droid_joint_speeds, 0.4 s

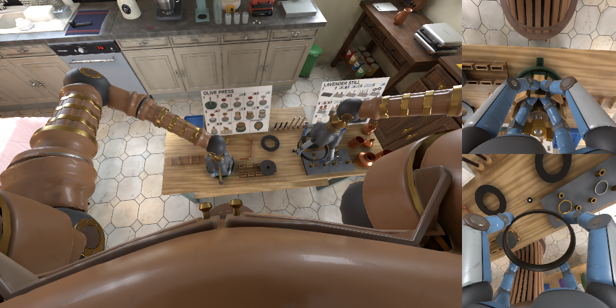R joints 80 105 -131 129 74 -49 -146, 421 -463 1021, 0 0 -100, -96 -27 0, 140, tips 0 -79 179, 79 0 179, 0 80 179, -80 0 179. L joints 20 81 -130 124 57 -64 72, 389 17 918, 0 0 -100, -73 68 0, 13, tips 0 16 178, 14 4 176, -2 -17 177, -16 -4 178. Torso joints 520. Base. Camera 97 -10 1742, 42 -4 -91, -11 -99 0

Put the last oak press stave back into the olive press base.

[0.00, 0.00, 0.00, 0.00, 0.00, 0.00, 0.00, 0.36, 0.000, 0.000, 0.000, 0.003, 0.002, 0.000, 0.000, 0.000, 0.000, 0.002, -0.002, 0.000, 0.00, 0.00, 0.00, 0.00, 0.00, 0.00, 0.00, 0.83, 0.000, 0.021, 0.005, 0.031, -0.008, 0.005, 0.004, -0.021, 0.005, -0.025, 0.005, 0.000, 0.000, 0.000, 0.000, 0.000]
